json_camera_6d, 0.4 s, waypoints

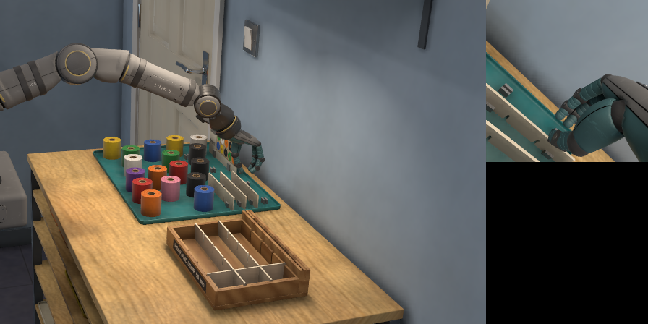R 8 16 2007, -2 93 37, 94 -11 33, 14, tips 12 26 104, 18 52 105, 3 53 105. Base. Camera 803, 7 -93 -35
{"arm": {"position": [0.008, 0.016, 2.007], "rotation": [-0.353, -0.348, 0.868, 0.935, -0.113, 0.335], "gripper": 0.014, "thumb": [0.012, 0.026, 0.104], "index": [0.018, 0.052, 0.105], "middle": [0.003, 0.053, 0.105]}, "base": [0.000, 0.000, 0.000]}

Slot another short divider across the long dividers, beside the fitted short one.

{"arm": {"position": [0.006, 0.030, 2.026], "rotation": [-0.392, -0.345, 0.853, 0.920, -0.126, 0.372], "gripper": 0.014, "thumb": [0.012, 0.026, 0.104], "index": [0.018, 0.052, 0.105], "middle": [0.004, 0.053, 0.105]}, "base": [0.000, 0.000, 0.000]}
